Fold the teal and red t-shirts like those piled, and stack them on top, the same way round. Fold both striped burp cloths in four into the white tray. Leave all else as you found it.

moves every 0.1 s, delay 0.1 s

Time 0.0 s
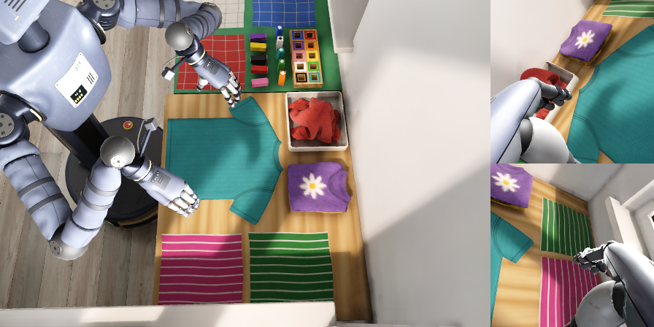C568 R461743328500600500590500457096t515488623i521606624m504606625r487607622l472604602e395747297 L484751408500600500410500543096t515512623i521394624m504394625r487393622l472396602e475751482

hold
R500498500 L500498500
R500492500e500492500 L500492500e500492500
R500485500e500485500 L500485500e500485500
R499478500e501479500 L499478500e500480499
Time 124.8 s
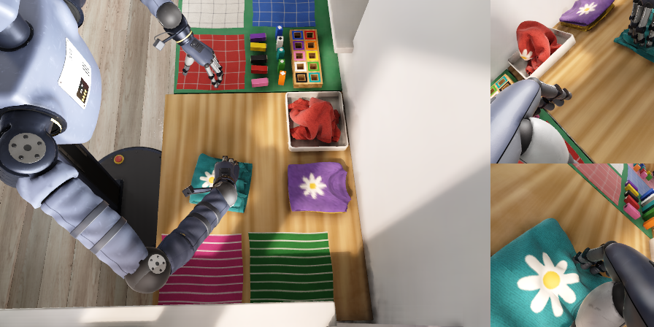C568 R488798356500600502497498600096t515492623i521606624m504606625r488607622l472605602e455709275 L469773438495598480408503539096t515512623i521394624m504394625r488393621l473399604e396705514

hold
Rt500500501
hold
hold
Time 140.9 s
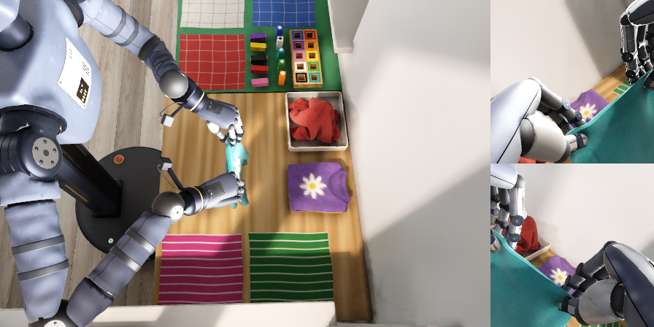C568 R497742335524592531589466531001t516536626i521554627m502551627r487547622l473549609e415701248 L496742365527592472409534525003t517464625i525446626m505446627r487452622l473451609e432748448

hold
hold
hold
hold
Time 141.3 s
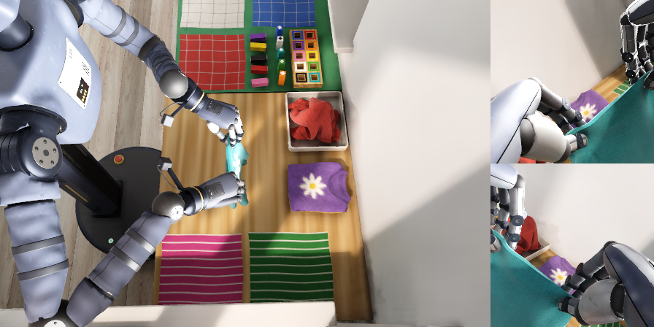C568 R497742335524592531589466531001t516536626i521554627m502551627r487547622l473549609e415701248 L496742365527592472409534525003t517464625i525446626m505446627r487452622l473451609e432748448

B505500500
B518500500
B534500500
B543500500
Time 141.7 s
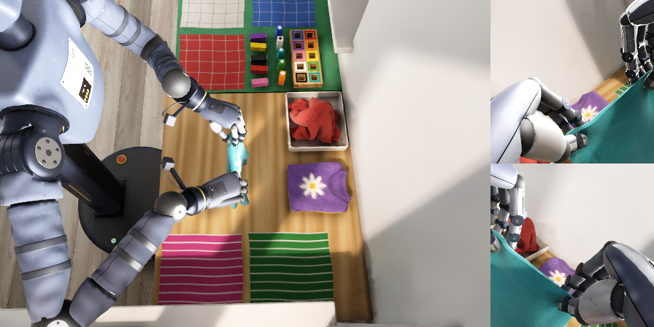C568 R501741335525592531589465530001t516536626i521554627m502551627r487547622l473549609e418701248 L500741365527592472409535525003t517464625i525446626m505446627r487452622l473451609e435748448

B543500501
B534500501
B518500500
hold
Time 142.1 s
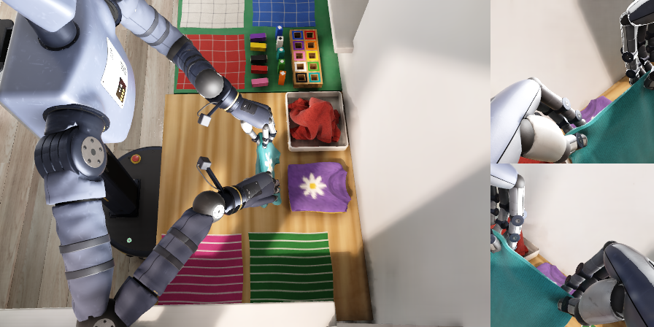C568 R520743336524592531589467531001t516536626i521554627m502551627r487547622l473549609e435701249 L519743366526592472409533525003t517464625i525446626m505446627r487452622l473451609e452748448

hold
hold
hold
hold
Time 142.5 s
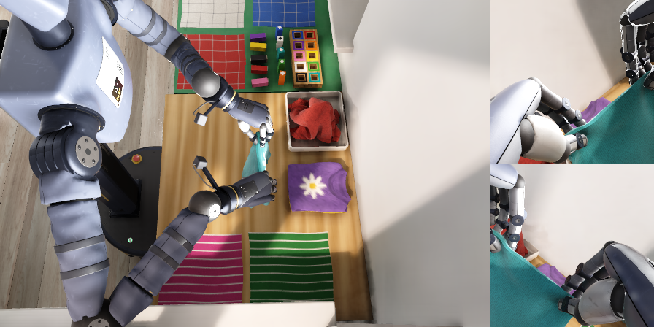C568 R518741335525592531589466531001t516536626i521554627m502551627r487547622l473549609e436701249 L517741366527592472409534525003t517464625i525446626m505446627r487452622l473451609e453748448

hold
hold
hold
hold
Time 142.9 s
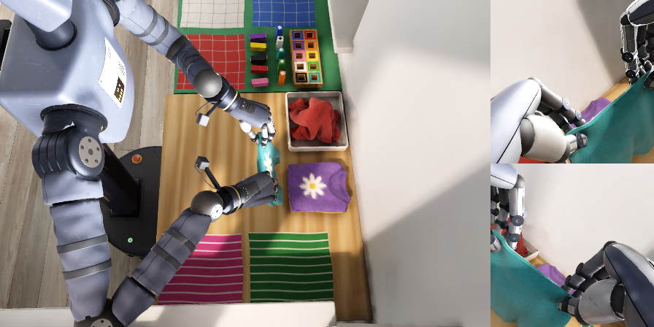C568 R519742335525592531589466531001t516536626i521554627m502551627r487547622l473549609e436701249 L517742366527592472409534525003t517464625i525446626m505446627r487452622l473451609e453748448

hold
hold
hold
hold
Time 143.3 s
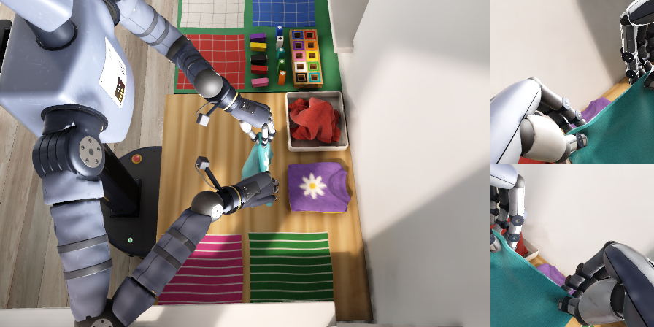C568 R519742335524592531589466531001t516536626i521554627m502551627r487547622l473549609e436701249 L518742366527592472409534525003t517464625i525446626m505446627r487452622l473451609e453748448

hold
hold
hold
hold
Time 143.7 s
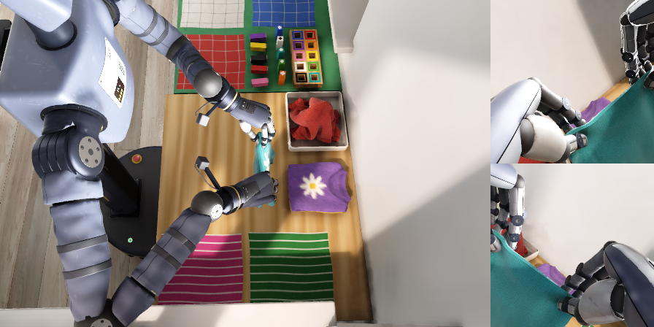C568 R519742335524592531589466531001t516536626i521554627m502551627r487547622l473549609e436701249 L518742366527592472409534525003t517464625i525446626m505446627r487452622l473451609e453748448

hold
hold
hold
hold
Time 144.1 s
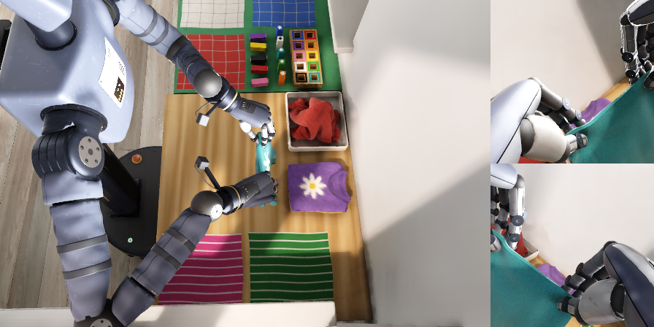C568 R519742335525592531589466531001t516536626i521554627m502551627r487547622l473549609e436701249 L518742366527592472409534525003t517464625i525446626m505446627r487452622l473451609e453748448

hold
hold
hold
hold
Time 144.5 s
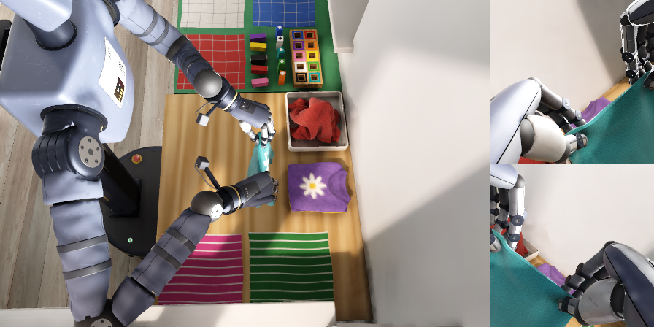C568 R519742335524592531589466531001t516536626i521554627m502551627r487547622l473549609e436701249 L518742366527592472409534525003t517464625i525446626m505446627r487452622l473451609e453748448

hold
hold
hold
hold
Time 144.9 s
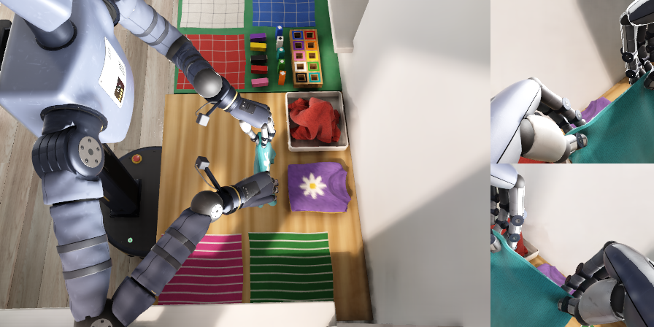C568 R519742335524592531589466531001t516536626i521554627m502551627r487547622l473549609e436701249 L518742366527592472409534525003t517464625i525446626m505446627r487452622l473451609e453748448

hold
hold
hold
hold
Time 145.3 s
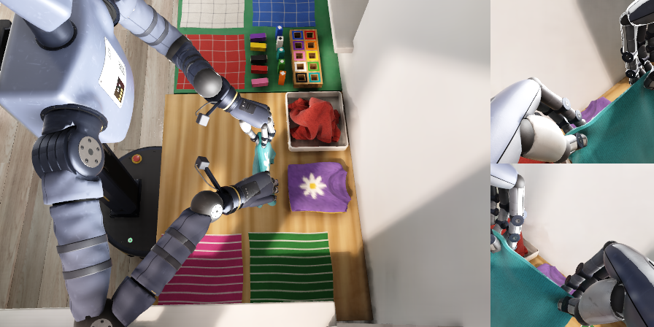C568 R519742335524592531589466531001t516536626i521554627m502551627r487547622l473549609e436701249 L518742366527592472409534525003t517464625i525446626m505446627r487452622l473451609e453748448

hold
hold
hold
hold
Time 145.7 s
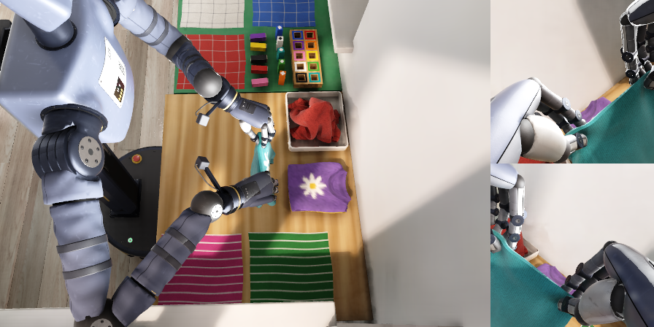C568 R519742335524592531589466531001t516536626i521554627m502551627r487547622l473549609e436701249 L518742366527592472409534525003t517464625i525446626m505446627r487452622l473451609e453748448

hold
hold
hold
hold
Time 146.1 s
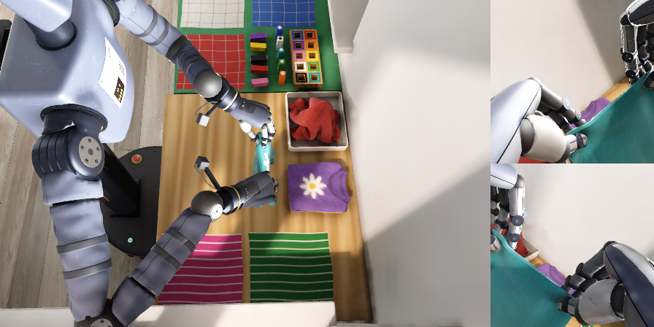C568 R519742335524592531589466531001t516536626i521554627m502551627r487547622l473549609e436701249 L518742366527592472409534525003t517464625i525446626m505446627r487452622l473451609e453748448

hold
hold
hold
hold
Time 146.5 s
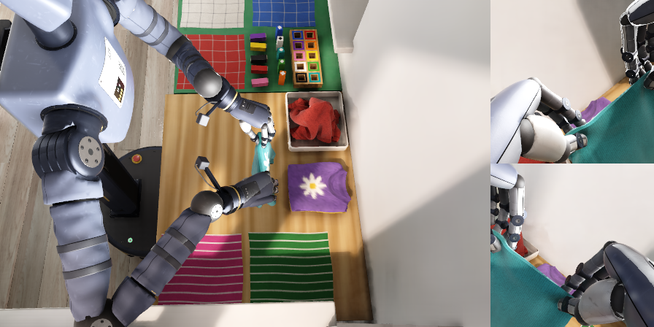C568 R519742335524592531589466531001t516536626i521554627m502551627r487547622l473549609e436701249 L518742366527592472409534525003t517464625i525446626m505446627r487452622l473451609e453748448

hold
R513500500500500498500 L513500500499500498500
R527500499501500497500 L527500500499500497500
R533501499501500497500 L533501500499500496500
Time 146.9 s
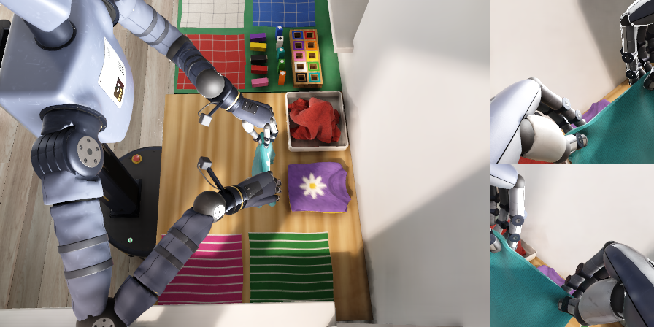C568 R522742335526591531588464531001t516536626i521554627m502551627r487547622l473549609e437702249 L521742365528591471410536524003t517464625i525446626m505446627r487452622l473451609e454748448

R532501499501500496500 L533500500499500496500
R530500499501500496500 L530500500498500496500
R529499499501500496500 L529499500498500496500
R529499500501501496500 L529500500499500496500
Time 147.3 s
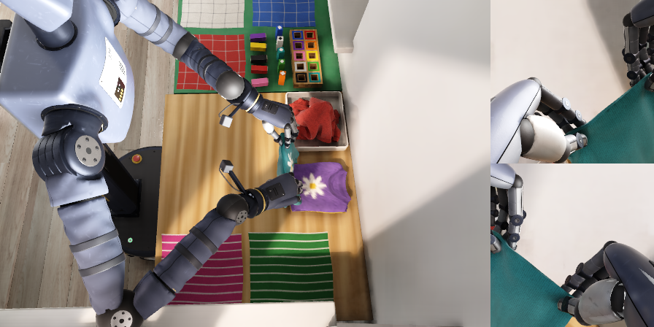C568 R536742335531589533586459530001t516536626i521554627m502551627r487547622l473549609e444707253 L535742365533589469412541524003t517464625i525446626m505446627r487452622l473451609e458745448

R529500500501501496500 L529500500499500496500
R529501499501500496500 L529501501499500496500e511492500
R528500499501500496500 L528500501499500496500e512492499
R528500500501500496500 L528500501498500496500e511492497
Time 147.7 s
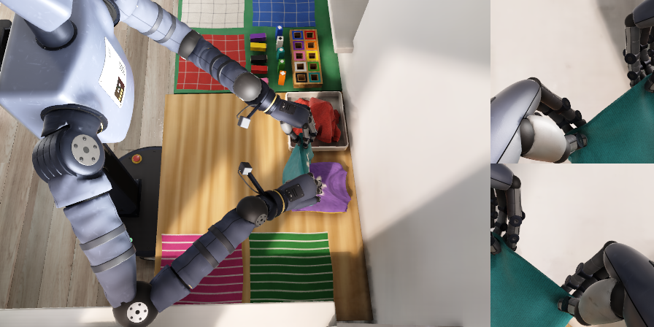C568 R549742335536587534584454529001t516536626i521554627m502551627r487547622l473549609e450711258 L548742366538587469414546524003t517464625i525446626m505446627r487452622l473451609e463742447

R528501501501500497500 L528501500498500496500e510493496
R529501500501501496500 L529501501499499496500e511492495
R530502500501501496500 L529502501499499496500
R529502500502500496500 L529501501499500496500
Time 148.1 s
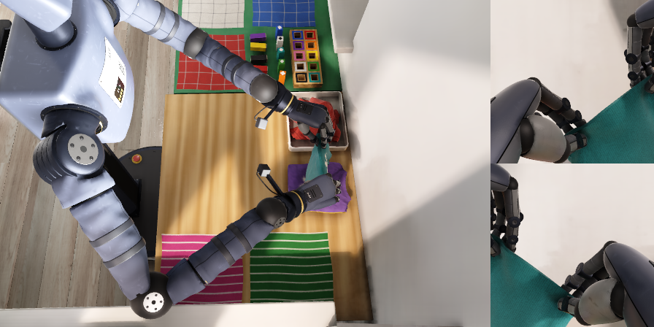C568 R562743336540584535582449528001t516536626i521554627m502551627r487547622l473549609e458713263 L561742366543584467417551522003t517464625i525446626m505446627r487452622l473451609e468738446

R528501500502500496500 L528502501499500496500
R526502500501500496500 L526502501499500496500
R524502500500500497500 L523502500499500497500
R520502500500500497500 L520502501499500497500
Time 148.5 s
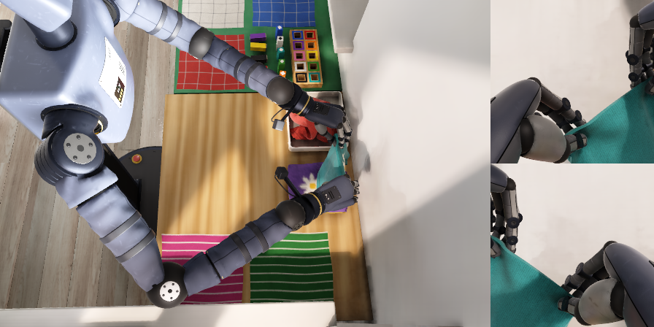C568 R574744336544581537579445527001t516537626i521555627m502551627r487547622l473549609e465713268 L573743366547582466420555522003t517464625i525446626m505446627r487452622l473451609e473734443

R517501500 L517501501
R514501500501500499500 L513501500499500498500
R512501500501501499500 L511501500
R509501500 L510501501
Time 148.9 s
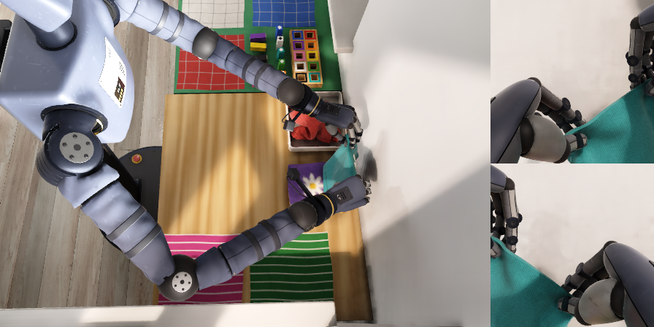C568 R581744336546580538577443527001t516537626i521555627m502551627r487547622l473549609e471709271 L580744366549580465421558522003t517464625i525446626m505446627r487452622l473451609e476731440

R508501500500500499500 L508500501500500499500
R507500499 L506501500
R505501500500500499500 L505501500
R502500500
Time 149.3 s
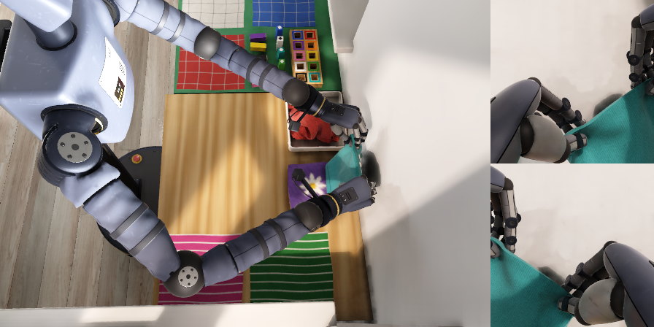C568 R585745336547579538577442526001t516537626i521555627m502552627r487547622l473549609e474707273 L584745366550579465422559522003t517464625i525446626m505446627r487452622l473451609e478729439

hold
hold
hold
hold
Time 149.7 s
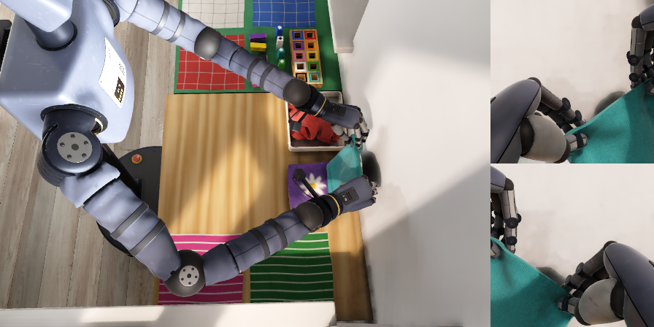C568 R585745336548579538576441526001t516537626i521555627m502552627r487547622l473549609e475707274 L584745366550579465422559522003t517464625i525446626m505446627r487452622l473451609e478729438

hold
hold
hold
hold
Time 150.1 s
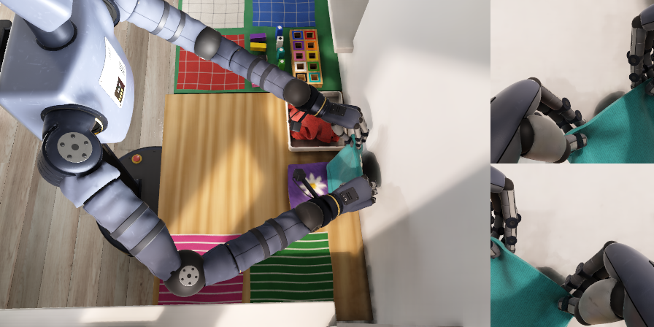C568 R585745336548579538576441526001t516537626i521555627m502552627r487547622l473549609e475707274 L584745366550579465422559521003t517464625i525446626m505446627r487452622l473451609e478729438

hold
hold
hold
R500500501499500503500 L500499500501500503500
R501499501498500507500e509481499 L500499500502500507500
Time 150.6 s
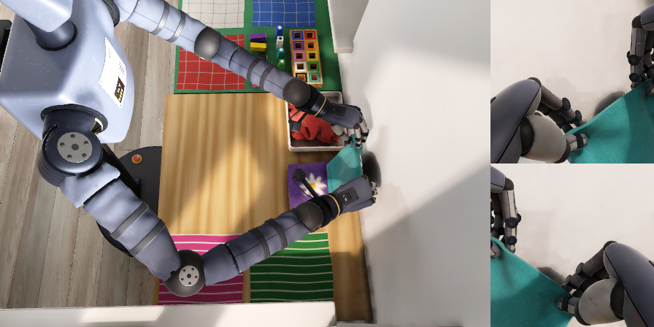C568 R585745336547580538577442526001t516537626i521555627m502552627r487547622l473549609e475707274 L584745366549580465422558522003t517464625i525446626m505446627r487452622l473451609e478729438

R501498501497500509500 L501499500502500509500
R501499499497500509500 L501499500502500509500
R500500500497500509500 L500499499503500509500
R500499500497500509500 L500499499503500509500
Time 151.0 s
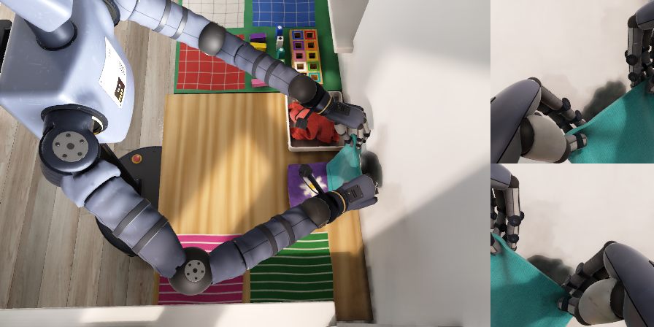C568 R585745336537586535583453529001t516537626i521555627m502551627r487547622l473549609e479700274 L584745366539586468415547523003t517464625i525446626m505446627r487452622l473451609e482724438

R500499500497500509500 L501499500502500509500
R501499501497500509500 L501499501502500509500
R501499501497500509500 L500500500503500509500e509484496
R501499501497500509500 L500499499503500509500
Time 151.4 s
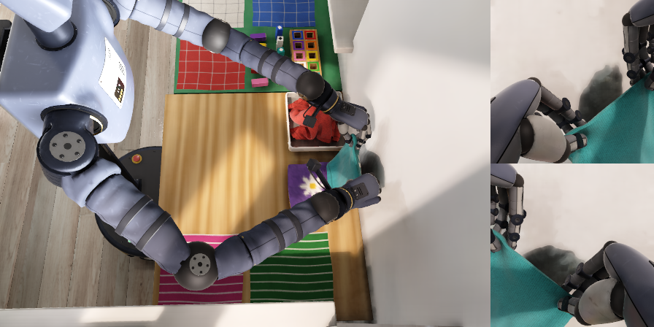C568 R585745336525592531589466530001t516536626i521554627m502551627r487547622l473549609e482695276 L584745366527592471409534524003t517464625i525446626m505446627r487452622l473451609e486719437

R500500500497500509500 L500499499503500509500
R500499500497500508500 L500499500502500508500e508485494
R500499500498500505500 L501499500501500505500
hold
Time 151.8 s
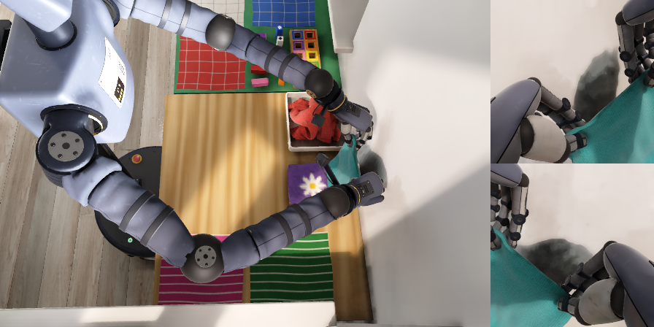C568 R584745336514595527592478532001t516536626i521554627m502551627r487547622l473549609e485693279 L583745366515595474406522525003t517464625i525446626m505446627r487452622l473451609e489712434

L499500500
hold
hold
hold
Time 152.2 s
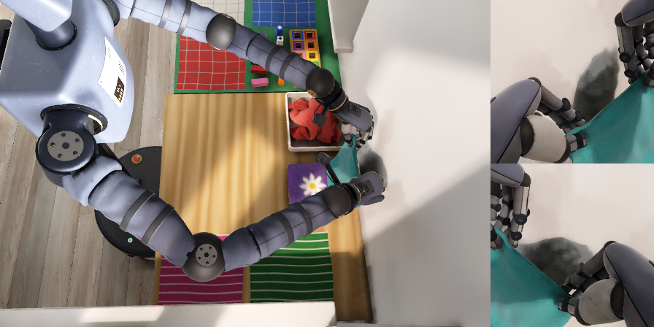C568 R584745336513596526592479532001t516536626i521554627m502551627r487547622l473549609e486692280 L583745366515595474406521526003t517464625i525446626m505446627r487452622l473451609e490711434

hold
hold
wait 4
R500495500500500499500 L500495501500500499500
R500491500501500498500 L500491501500500497500
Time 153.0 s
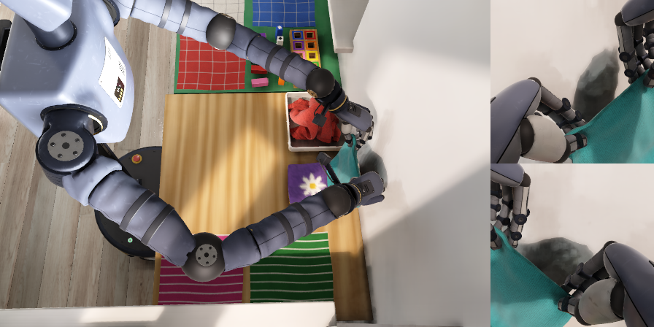C568 R584745336513596526592479532001t516536626i521554627m502551627r487547622l473549609e486692280 L583745366515595474406522526003t517464625i525446626m505446627r487452622l473451609e490711434

R500489500501500497500 L500489501499500497500
R499489500501500497500 L499490500499500497500
R499489500501500496500e497494494 L500490500499500497500
R500489500501500496500 L500490501499500497500
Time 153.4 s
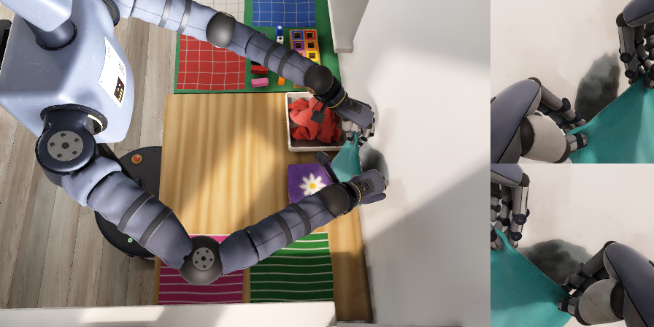C568 R584740336517595528591474531001t516536626i521554627m502551627r487547622l473549609e485691278 L584740366519594473407526525003t517464625i525446626m505446627r487452622l473451609e489711436

R500490500501500497500 L500489501499500497500
R500490500501500497500 L499490500499500497500
R500493500501500498500 L499494500
L500498500500500499500
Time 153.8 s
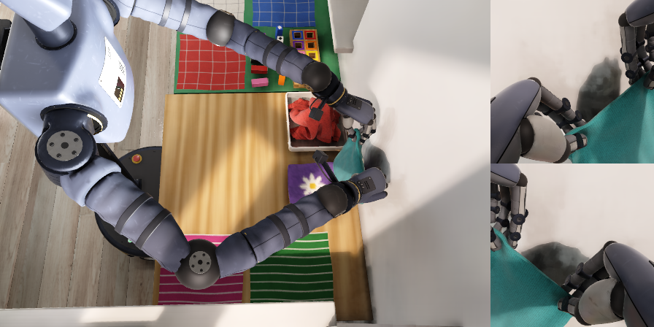C568 R585736336522593529590469531001t516536626i521554627m502551627r487547622l473549609e483690276 L584736366523593472408531525003t517464625i525446626m505446627r487452622l473451609e489712437

hold
hold
hold
hold
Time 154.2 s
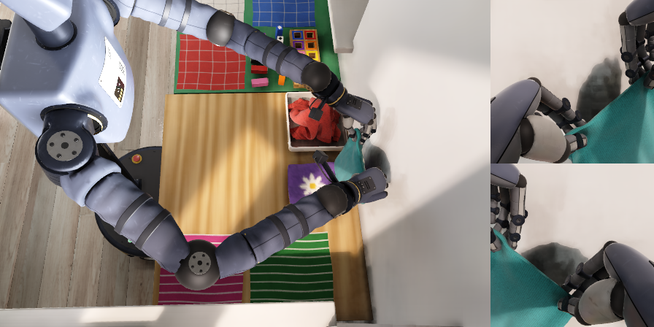C568 R585736336522593529590469531001t516536626i521554627m502551627r487547622l473549609e483689276 L584736366524593472408531525003t517464625i525446626m505446627r487452622l473451609e489712437

hold
hold
hold
hold
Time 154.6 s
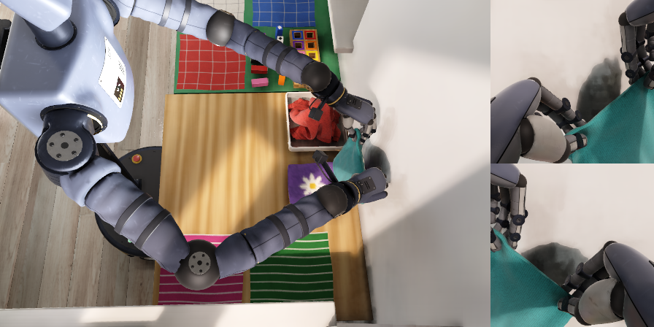C568 R585736336522593529590469531001t516536626i521554627m502551627r487547622l473549609e483689276 L584736366524593472408531525003t517464625i525446626m505446627r487452622l473451609e489712437

hold
hold
hold
hold
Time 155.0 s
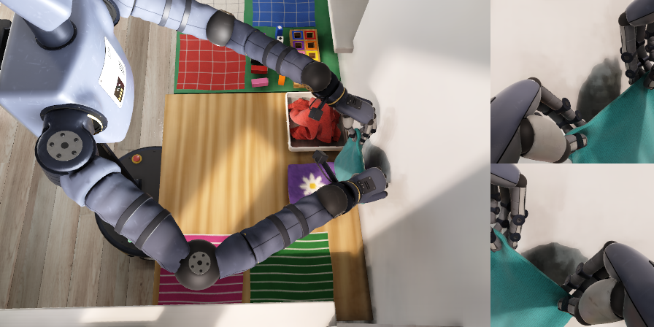C568 R585736336522593529590469531001t516536626i521554627m502551627r487547622l473549609e483689276 L584736366524593472408531525003t517464625i525446626m505446627r487452622l473451609e489712437

hold
hold
R502501500502500495500 L502500501498500494500
R504501500503500490500 L504501501497500489500
R503502499504500488500 L504503501497500488500
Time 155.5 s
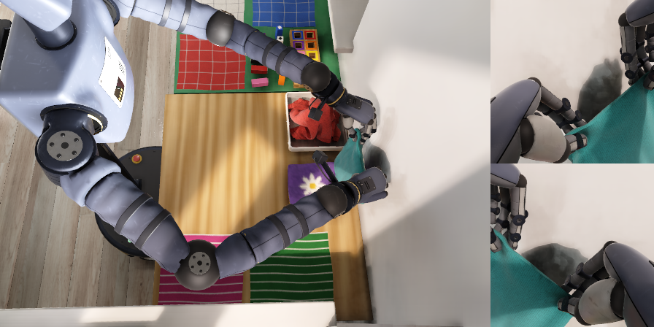C568 R585736336525592530589466531001t516536626i521554627m502551627r487547622l473549609e483690275 L584736366527592471409534525003t517464625i525446626m505446627r487452622l473451609e489713438

R503501500504500488500 L502502500497500489500
R502503500504500490500 L501503501497500490500
R501504500503500492500 L501503501497500491500
R500504499502500494500 L501504501498500493500
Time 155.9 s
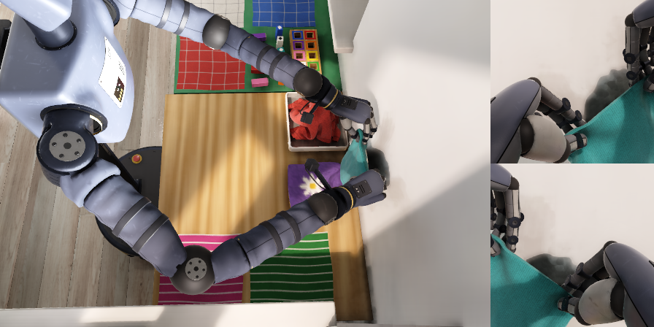C568 R587737336539585535582450528001t516537626i521555627m502551627r487547622l473549609e480695274 L586737366541585468416550523003t517464625i525446626m505446627r487452622l473451609e485719440

R500504500501500495500 L500504500498500495500
R499505500501500497500 L498505500
R497507500501500498500m503486493 L497507500
R495509499 L495509500500500499500e496506502
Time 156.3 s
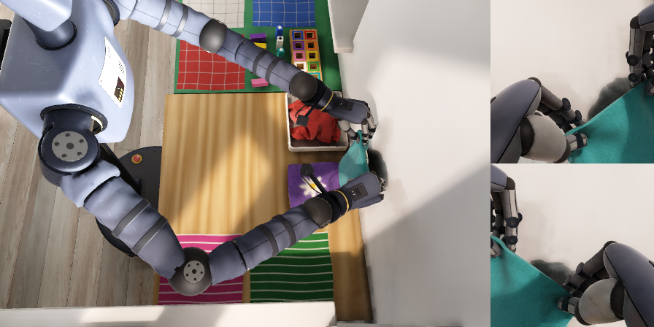C568 R587739336545581537578444527001t516537626i521555627m502552627r487547622l473549609e479699274 L586739366548581465420556522003t517464625i525446626m505446627r487452622l473451609e483723440

R493511500 L493511500e494509502
R492512500 L492512500500500499500e492510502
R491513500500500499500 L492513500e492510501
R491512500 L491512500e492510501
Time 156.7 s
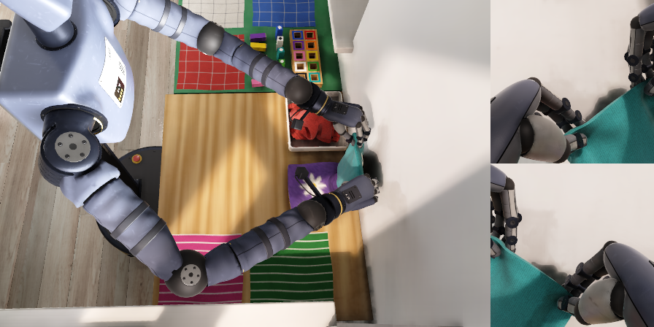C568 R585743336546580538578443527001t517537626i521555627m506552628r487547622l473549609e476704273 L584743366549580465421557522003t517464625i525446626m505446627r487452622l473451609e480726440

R490513500 L490513500e491511501
R489513500 L489512500e490511501
R488513500 L488514501e489512502
R487513500 L487514500e488512502
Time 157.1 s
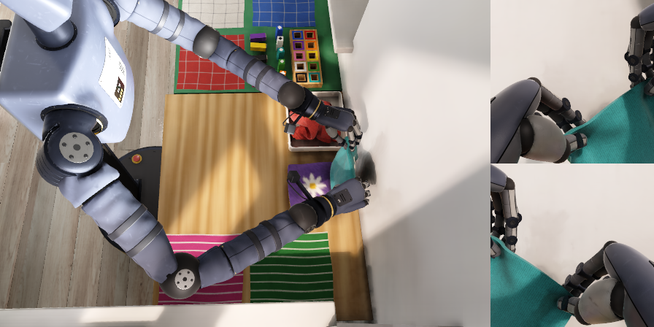C568 R581749336547580538577442527001t517537626i521555627m506552628r487547622l473549609e472711273 L580749366549580465421557522003t517464625i525446626m505446627r487452622l473451609e476731441

R486514500 L487514500e488512501
R486515500 L486514500e487512501
R486515500 L486515500e486512501
R485515500 L485515500e486512500
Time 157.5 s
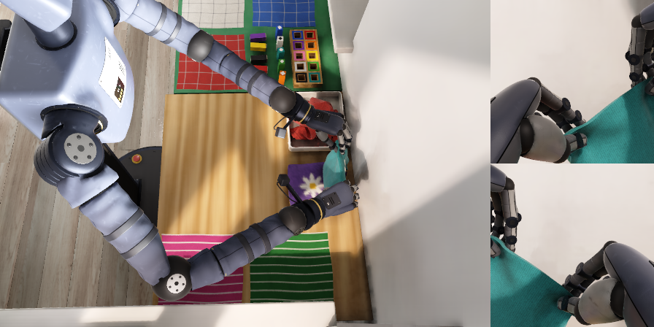C568 R575755336547580538577442527001t517537626i521555627m506552628r487547622l473549609e466717272 L574755366549580465421557522003t517464625i525446626m505446627r487452622l473451609e471736441

R485516500 L485516499e485513500
R484517500 L484517500500500499500e484513500
R483517500501500499500 L483517499e482513499
R483517500 L483517500499500499500e481513498
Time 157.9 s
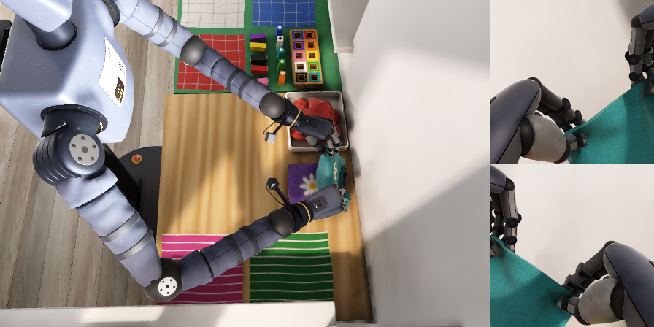C568 R569762336547580538577442527001t517537626i521555627m506552628r487547622l473549609e460723272 L568762366549580465421558522003t517464625i525446626m505446627r487452622l473451609e465741441

R483518500 L483518499e481513497
R484517499 L484517500m500513493e482511497
R485516499 L485516500500500499500e483510497
R486514500 L486515500e484509498
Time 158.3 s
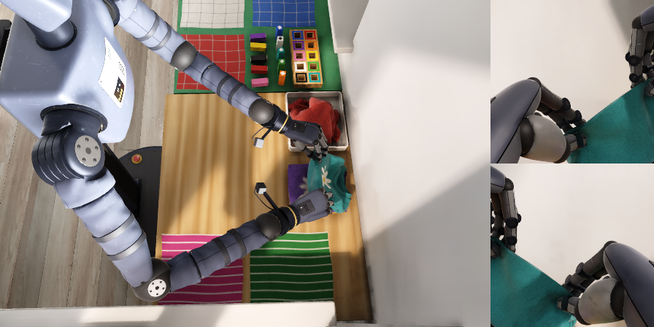C568 R561770335547579538577441526001t517537626i521555627m506552628r487547622l473549609e453728272 L560769366550579465422559521003t517463625i525446626m504446627r487452622l473451609e456747440

R486514501 L486514500e485508498
R487514500 L487513500
R487514500 L487513500
R488513500 L488512500
